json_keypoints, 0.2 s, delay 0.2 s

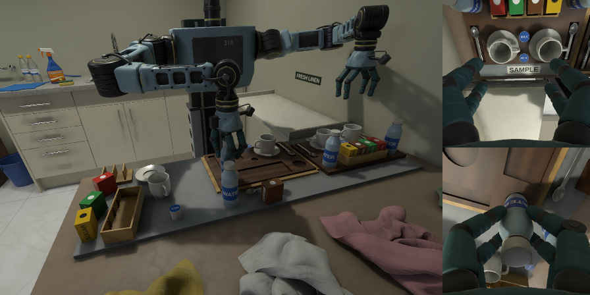R 451 -85 112, 0 -2 -100, 95 30 0, 21, tips 19 -18 130, 19 19 131, -19 18 130, -19 -19 130. L 390 398 222, 0 0 -100, -5 -100 0, 79, tips 19 48 131, 19 -47 132, -19 -48 131, -19 48 131. Base. Camera 984 -259 420, -86 25 -45, 30 95 -4
{"right": {"points": [450.8, -83.2, 231.8, 431.7, -91.5, 111.9, 470.7, -79.0, 111.8], "thumb": [19.0, -18.3, 130.4], "index": [18.6, 18.8, 130.7], "middle": [-18.6, 18.4, 130.5], "ring": [-18.6, -18.7, 130.4]}, "left": {"points": [389.3, 397.7, 342.3, 387.3, 348.4, 222.2, 392.0, 447.6, 222.4], "thumb": [18.6, 48.2, 131.2], "index": [18.6, -47.4, 131.6], "middle": [-18.6, -48.1, 131.3], "ring": [-18.6, 47.7, 131.2]}, "base": [0.0, 0.0, 0.000]}

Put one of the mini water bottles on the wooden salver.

{"right": {"points": [449.0, -85.5, 226.6, 438.0, -91.0, 106.5, 463.1, -83.0, 106.7], "thumb": [19.0, -11.8, 128.6], "index": [18.6, 8.1, 126.8], "middle": [-18.6, 8.7, 127.4], "ring": [-18.6, -9.2, 127.3]}, "left": {"points": [389.4, 397.5, 342.3, 387.4, 348.2, 222.1, 392.1, 447.5, 222.5], "thumb": [18.6, 48.2, 131.8], "index": [18.6, -46.9, 131.4], "middle": [-18.6, -48.4, 131.3], "ring": [-18.6, 48.4, 131.2]}, "base": [0.0, 0.1, 0.000]}
